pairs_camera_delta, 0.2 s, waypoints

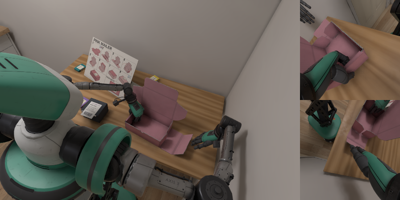R 302 255 880, 31 83 47, -72 -12 69, 30, tips 55 104 74, 27 144 97, 4 154 102, -17 145 97, -40 123 85. L -103 117 1120, -22 53 82, -72 -66 23, 5, tips 14 -34 123, 24 -55 124, 6 -53 124, -10 -44 56, -22 -42 51. Base. Camera 937, 6 -67 -74

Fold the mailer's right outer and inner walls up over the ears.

R: position x=-1 y=+30 z=+32 rotation rx=+0.2 ry=-0.2 rz=+0.1 grip=+1 index index_x=+0 index_y=+0 index_z=+0 middle middle_x=+0 middle_y=+0 middle_z=+0 ring ring_x=+0 ring_y=+0 ring_z=+0 little little_x=+0 little_y=+0 little_z=+0 | L: position x=-1 y=+3 z=+5 rotation rx=-0.1 ry=-0.1 rz=+0.3 grip=-5 thumb thumb_x=-3 thumb_y=-18 thumb_z=-7 index index_x=-2 index_y=+7 index_z=-2 middle middle_x=+0 middle_y=+2 middle_z=+0 ring ring_x=+0 ring_y=+1 ring_z=+0 little little_x=+0 little_y=+0 little_z=+1
